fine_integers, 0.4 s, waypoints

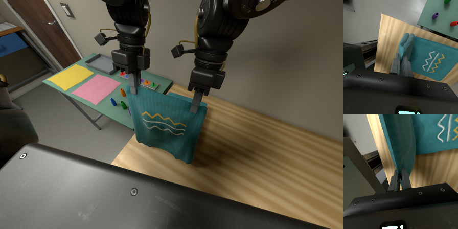R 352 7 1155, -29 5 -96, 95 -14 -29, 7. L 381 209 1153, -29 5 -96, 95 -14 -30, 7. Base. Head 14 54. Camera 122 18 1428, 56 14 -81, 25 -97 0
35178,657,115464,-21976,-18958,2778,699,38069,20915,115313,-21895,-18968,2803,702,0,0,0,2511,9498

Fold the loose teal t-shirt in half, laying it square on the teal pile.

35372,706,115464,-21978,-18976,2759,510,38263,20964,115313,-21878,-18989,2784,485,-4,0,-4,2403,9479
